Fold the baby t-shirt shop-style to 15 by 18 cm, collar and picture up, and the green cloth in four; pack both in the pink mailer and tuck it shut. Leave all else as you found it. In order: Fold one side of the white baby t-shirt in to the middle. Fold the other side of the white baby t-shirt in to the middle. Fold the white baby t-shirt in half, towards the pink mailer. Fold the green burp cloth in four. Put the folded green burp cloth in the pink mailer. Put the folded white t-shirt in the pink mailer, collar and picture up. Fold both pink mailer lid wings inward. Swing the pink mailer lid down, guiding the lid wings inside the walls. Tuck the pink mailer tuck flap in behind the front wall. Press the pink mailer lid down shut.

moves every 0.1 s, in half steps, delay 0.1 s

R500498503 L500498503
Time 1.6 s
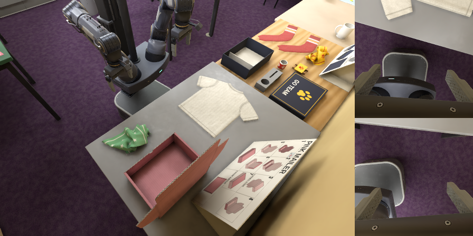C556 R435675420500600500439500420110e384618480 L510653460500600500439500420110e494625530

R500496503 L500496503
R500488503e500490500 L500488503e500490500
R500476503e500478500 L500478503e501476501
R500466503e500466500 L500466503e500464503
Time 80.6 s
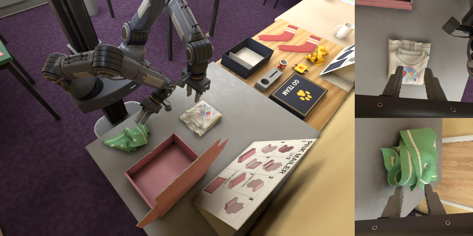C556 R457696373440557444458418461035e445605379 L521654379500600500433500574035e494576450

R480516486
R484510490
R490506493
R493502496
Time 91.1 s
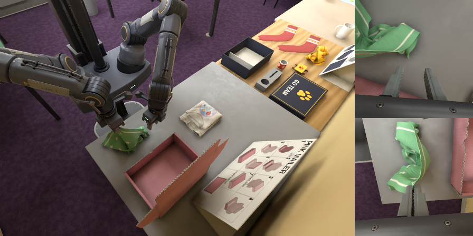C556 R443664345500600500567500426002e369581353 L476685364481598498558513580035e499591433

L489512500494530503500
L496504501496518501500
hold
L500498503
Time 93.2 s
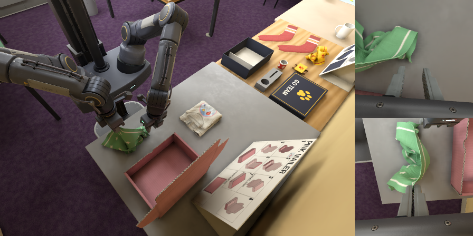C556 R443664345500600500567500426002e369581353 L474691362481598502573513567025e500596429

L501530484504500493497
L501530487506500494500
L501530493506500494500
L499528499
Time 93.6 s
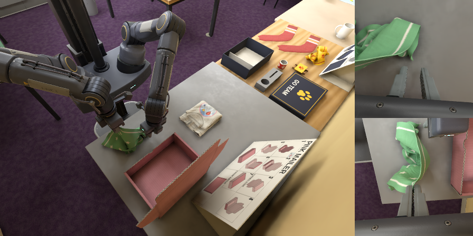C556 R443664345500600500567500426002e369581353 L475698358485599506574507567022e498600422

L496526501500500497500
L494522506
L493518507
L494512509
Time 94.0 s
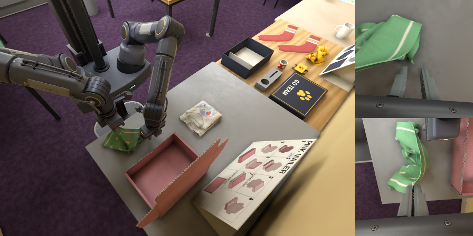C556 R443664345500600500567500426002e369581353 L474703358487599507574505567022e496603420

L493506510
L492504511
L492502511
L493502507
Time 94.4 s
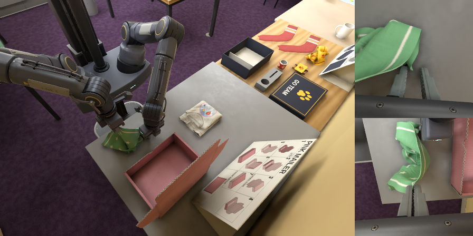C556 R443664345500600500567500426002e369581353 L472705360487599507574505567022e496603419

L494500506
hold
L499498504
hold
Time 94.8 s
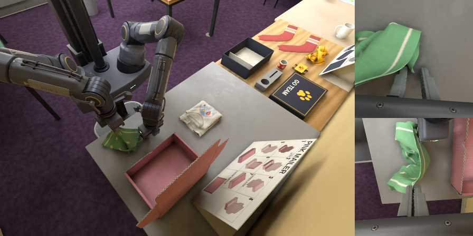C556 R443664345500600500567500426002e369581353 L471705361487599507574505567022e496603420

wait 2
L500498503
L499498504500500500497
L497498509
L496498510
L497498509
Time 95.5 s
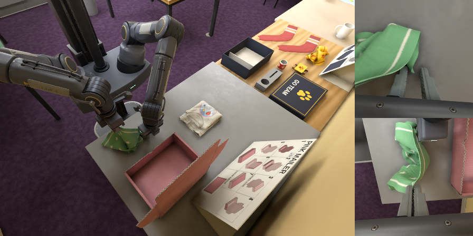C556 R443664345500600500567500426002e369581353 L471705361487599507574505567019e496602420

L497500506
L499500504
hold
hold
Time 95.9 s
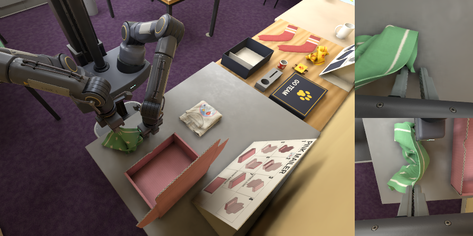C556 R443664345500600500567500426002e369581353 L471705363487599507574505567019e496602420

L500498503500500500493
hold
hold
hold
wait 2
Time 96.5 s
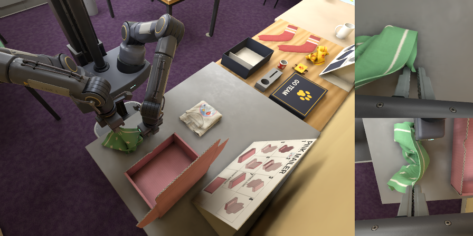C556 R443664345500600500567500426002e369581353 L471705363487599507574505567012e496602420

L499498501500500500496
hold
hold
hold
L501498501500500500495
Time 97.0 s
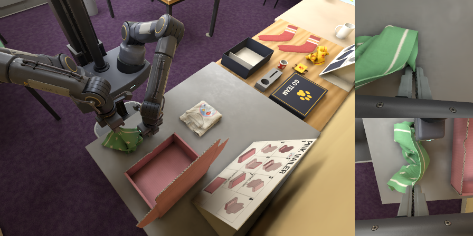C556 R443664345500600500567500426002e369581353 L471705363487599507574505567005e496602420

hold
hold
hold
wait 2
L501492504499492499500
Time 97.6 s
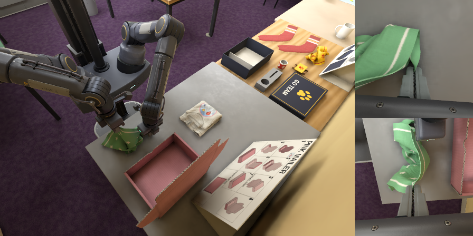C556 R443664345500600500567500426002e369581353 L471705362487599507574505567002e496602420

R499496501 L503484506500486497500
R497492500 L506472508500482497500
R497490500 L509462511500482497500
R497488500 L512454514500482497500
